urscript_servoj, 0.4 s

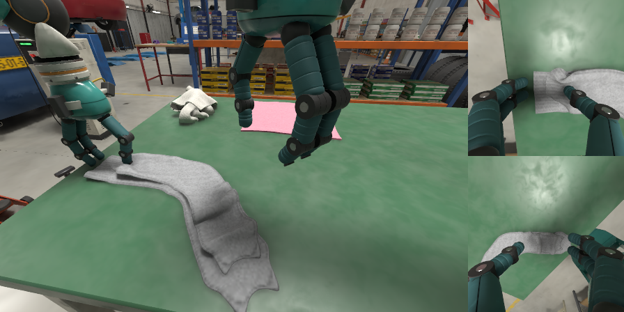R joints 95 35 -73 105 91 -90 -129, 381 3 960, 0 -1 -100, -77 -63 1, 69, tips 0 -44 145, 12 43 147, -12 43 147. L joints 70 72 -74 99 -93 71 -47, 457 310 839, 0 -5 -100, 0 -100 5, 56, tips 0 37 146, 12 -36 146, -12 -36 146. Torso joints 477. Base. Head 9 34. Camera 195 13 1048, 82 12 -57, 15 -99 0
servoj([1.6667, 0.6086, -1.2662, 1.8403, 1.5888, -1.5732, -2.2556]) # right
rq_move(115) # right
set_thumb([0.000, -0.044, 0.145]) # right
set_index([0.012, 0.043, 0.147]) # right
set_middle([-0.012, 0.043, 0.147]) # right
servoj([1.2241, 1.2583, -1.2840, 1.7352, -1.6254, 1.2432, -0.8240]) # left
rq_move(142) # left
set_thumb([0.000, 0.037, 0.146]) # left
set_index([0.012, -0.036, 0.146]) # left
set_middle([-0.012, -0.036, 0.146]) # left
set_torso([0.477])
set_base([0.000, 0.000, 0.0000])
set_head([0.1497, 0.6009])

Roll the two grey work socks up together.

servoj([1.6680, 0.6080, -1.2657, 1.8394, 1.5891, -1.5741, -2.2556]) # right
rq_move(114) # right
servoj([1.2252, 1.2529, -1.2846, 1.7344, -1.6289, 1.2435, -0.8190]) # left
rq_move(162) # left
set_thumb([0.000, 0.032, 0.146]) # left
set_index([0.012, -0.031, 0.146]) # left
set_middle([-0.012, -0.031, 0.146]) # left
set_base([0.000, 0.000, -0.0001])
set_head([0.1474, 0.6031])
